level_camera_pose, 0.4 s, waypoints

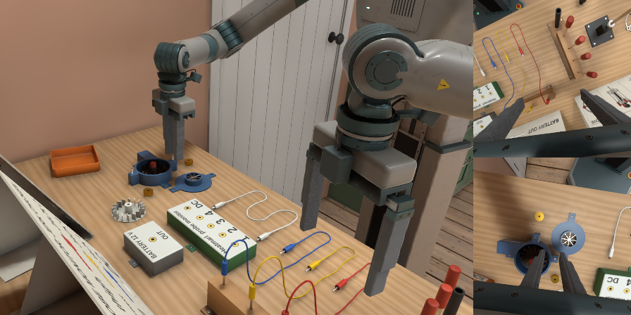R -144 509 994, 0 100 0, 67 0 -74, 32. L 158 360 435, 0 100 0, 45 0 -89, 128. Base. Camera 1396, 2 46 89, 100 -5 0
R464627499500600500567500426032 L540590359500600500545500411128 B500500500

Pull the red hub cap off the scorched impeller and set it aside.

R449634501500600500567500426032
